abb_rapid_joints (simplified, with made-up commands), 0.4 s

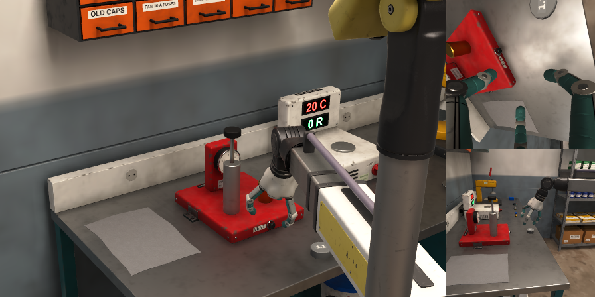R joints 23 47 121 1 -66 -146, 702 -269 145, 37 -14 -92, -49 81 -33, 82, tips 0 -49 147, 42 24 147, -42 24 147. Torso joints 751. Camera -492 717 978, 75 -52 -40, -57 -82 1
MoveAbsJ [22.6,46.5,120.5,0.7,-66.4,-146.4], v10, fine, tool0;
g_MoveTo 81.8;
Set_thumb [0.0,-49.5,146.9];
Set_index [42.0,24.4,146.7];
Set_middle [-42.2,24.2,146.6];
Set_torso [750.7];

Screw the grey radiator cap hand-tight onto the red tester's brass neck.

MoveAbsJ [29.8,73.7,145.8,0.2,-78.9,-160.8], v300, fine, tool0;
Set_thumb [0.0,-49.2,146.9];
Set_index [42.3,24.5,146.7];
Set_middle [-42.2,24.0,146.8];
Set_torso [751.5];
